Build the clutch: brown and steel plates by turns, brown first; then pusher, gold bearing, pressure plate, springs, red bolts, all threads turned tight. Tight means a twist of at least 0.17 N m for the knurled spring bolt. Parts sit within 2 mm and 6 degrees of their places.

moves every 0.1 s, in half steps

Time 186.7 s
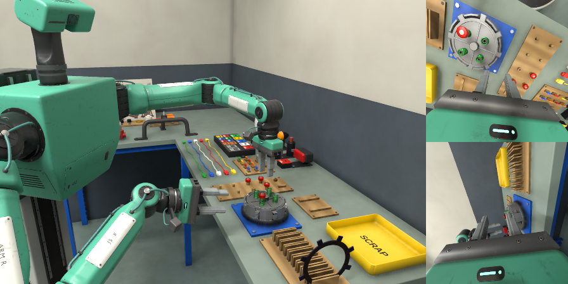C519 R511608448595517527484599496040e416628356 L549613508500600500445500583036e499556585

L516522572502396499500
L514530567502398499500
L513538563500398500500
L510544559500398500500e480514526
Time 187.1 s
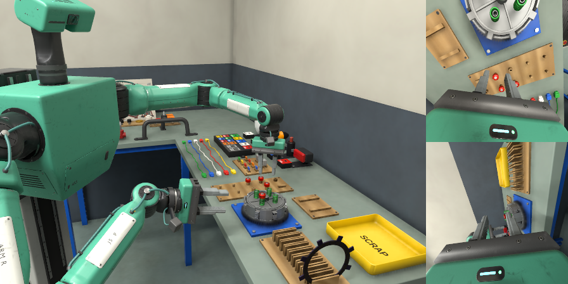C519 R511608448595517527484599496040e416628356 L553621523500600500402500519036e494560594

L509546554500400500500e483512521
L507536540500420500500e491514511
L504528528502442499500e495508505
L501514512502470499500e501506498
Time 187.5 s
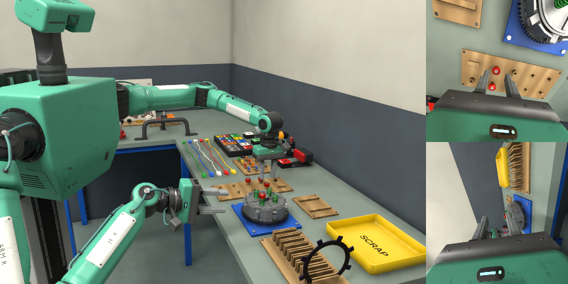C519 R511608448595517527484599496040e416628356 L554630531500600500406500465036e491562598

hold
L498496499500500500500
hold
hold
hold
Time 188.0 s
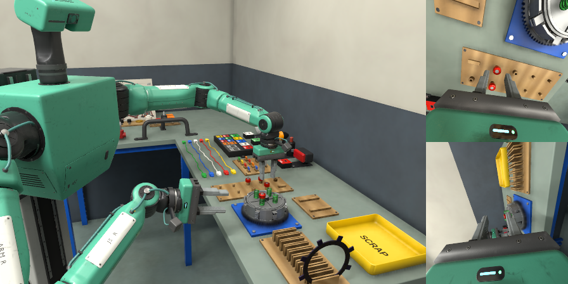C519 R511608448595517527484599496040e416628356 L554629531500600500407500464036e490562598

L498512499
L498528499
L498534501
L498528501
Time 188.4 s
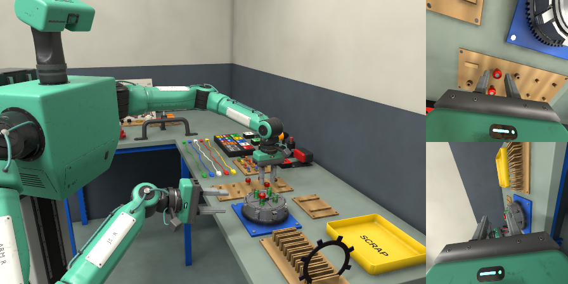C519 R511608448595517527484599496040e416628356 L555636532500600500407500464036e491564598

L498516499
hold
hold
L498496499499500498479
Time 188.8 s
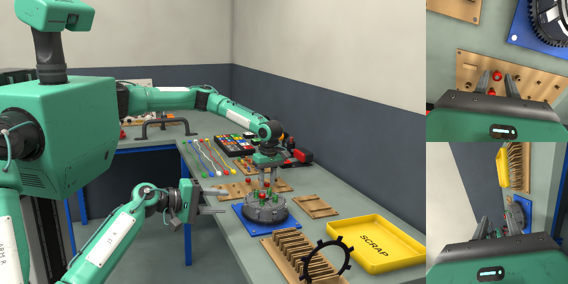C519 R511608448595517527484599496040e416628356 L555637531500600500407500464036e491565597

hold
hold
hold
hold
